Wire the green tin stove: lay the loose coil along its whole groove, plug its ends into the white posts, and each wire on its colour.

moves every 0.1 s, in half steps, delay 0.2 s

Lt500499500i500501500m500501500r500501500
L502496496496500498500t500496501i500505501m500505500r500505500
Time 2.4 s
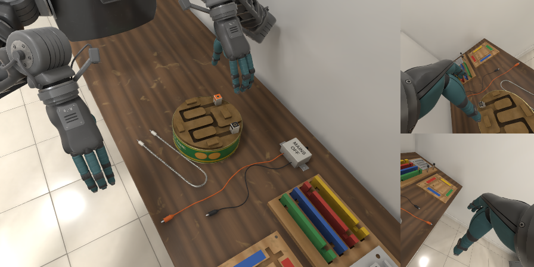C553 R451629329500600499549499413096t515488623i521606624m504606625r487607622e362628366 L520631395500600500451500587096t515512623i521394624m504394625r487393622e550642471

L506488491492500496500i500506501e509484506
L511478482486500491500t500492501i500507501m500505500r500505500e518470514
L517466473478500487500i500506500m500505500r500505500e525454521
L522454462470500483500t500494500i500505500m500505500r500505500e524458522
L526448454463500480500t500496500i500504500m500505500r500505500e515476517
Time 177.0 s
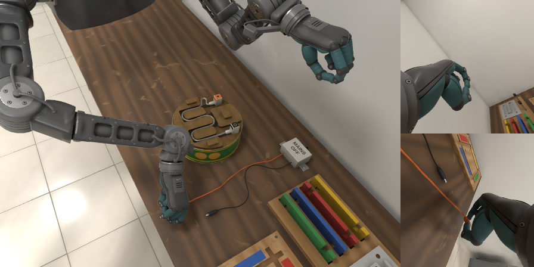C553 R480700327455584470553498415003t518534607i518557608m507545562r490543555e405624358 L570603358546576454455565562000t516459604i520450606m507456566r490458559e534643462

R501502502 Lt503496497i502504497m500500497r500499498
Lt502501500i501499500m500499497r500499498
Lt502503501i501498501m500499499r500499499
Lm500500502r500500502
Lm500501504r500501503
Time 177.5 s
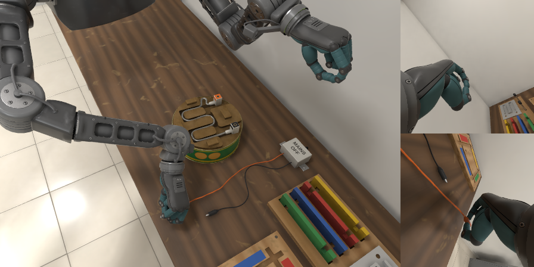C553 R480700327454584470553498415003t518534607i518557608m507545562r490543555e405624358 L570603358546576454455564562000t516459604i521449606m507455561r490457555e534643462

Lt501492496i501507496m500501505r500502504
R501496502500502497500 Lt502484491i502514490m500500503r500501502
R504486505502502493500 Lt503481487i502516487m500499500r500500499
R512472513504504485500 Lt503486491i500511492m500500497r500499497
R525458524507508475500 Lt503491495i502508495m500500497
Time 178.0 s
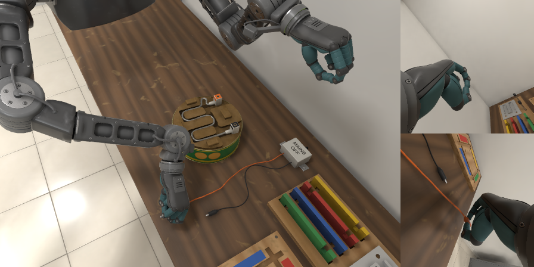C553 R481699328456585470552498415003t518534607i518557608m507545562r490543555e404624358 L570603358546576454455564562000t515458604i520450606m507455566r490458558e534643462

R538446539509510466500 Lt503496497i502504497m500500497r500499498
R551436552514512458500e490488493 Lt502501500i501500500m500499497r500499498
R561432562514514452500e496488495 Lt502503501i501498501m500499499r500499499
R566430566515516449500 Lm500500502r500501502
R568432569516516448500 Lm500501504r500502504
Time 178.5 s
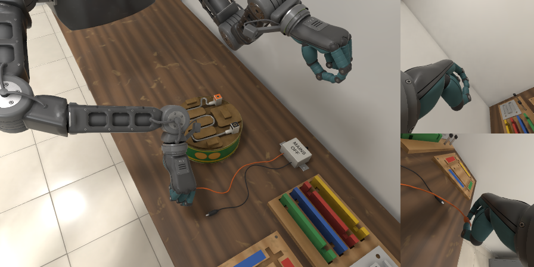C553 R490688337479596480544491411003t518534607i518557608m507545562r490543555e401622357 L570603358546576454455564562000t516459604i521449606m507455562r490457555e534643462

R567434570518514450500 Lt501492496i501507496m500501505r500502504
R567436570515514449500 Lt503484490i503514489m500501503
R566440573515514449500e521516512 Lt503481487i502516487m500500499r500499499
R567448577515516449500t500511494i503489493r500500501e526520515 Lt503486491i500511492m500500497r500499497
R563456583515516449500t499510495i502490494e533526521 Lt503491495i502508495
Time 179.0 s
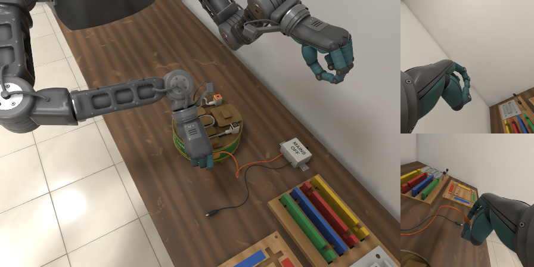C553 R509670355521597492527487405003t518534606i518557608m507545562r490543555e403624358 L570603358546576454455564562000t516459604i521450606m507456567r490459559e534643462

R563464588515516449500t500511494i501489493e536536528 Lt503496497i502504497m500500497r500499498
R562470594515514449500t502508496i498491494e542542536 Lt502501500i501500500r500499498
R561476596514514452500e546544543 Lt502503501i501498501m500499498r500499499
R558480596514514452500t503509496i497490493e548544549 Lm500500502r500501502
R546486596512512456500t503508497e545542551 Lm500500504r500501503
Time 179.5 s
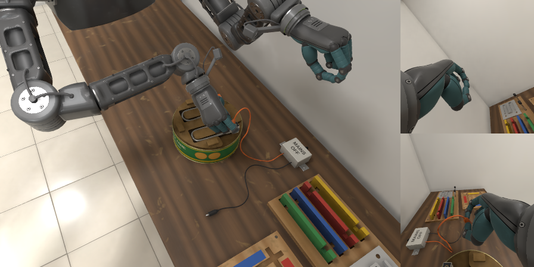C553 R527660377561579498509491401001t516535605i523557608m507545562r490543556e412631364 L570603358546576454455564562000t516460604i521449606m507456562r490457555e534643462

R527498594511510464500e534540549 Lt501492496i501507496m500501505r500502504
R501512589507508475500i502490494e521538542 Lt503484490i503514490m500500502r500501502
R478524581505504486500t501509495i502490494e507536532 Lt503481487i502516487m500500499r500499500
R459534570501502494500e492534523 Lt503486491i500511492m500500497r500499497
R450540557e483530515 Lt503491495i502508495m500500497
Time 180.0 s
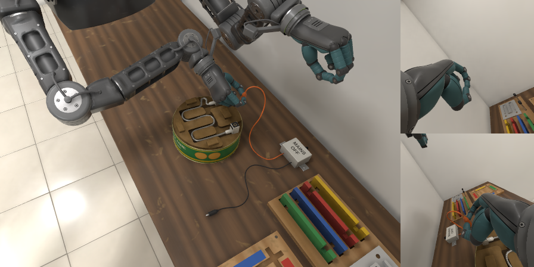C553 R535658400582557498498499400002t518534606i520557608m507545562r490543556e422641376 L570603358546576454455564562000t516459604i521450606m507456566r490459559e534643462

R446542542 Lt503496497i502504497m500500497r500499498
R449542528500500500500e461540511 Lt502501500i501499500m500499497r500499498
R454538519e455542516 Lt502502501i501498501m500499499r500499499
R461534514 Lm500500502r500501502
R472524509 Lm500501504r500502503
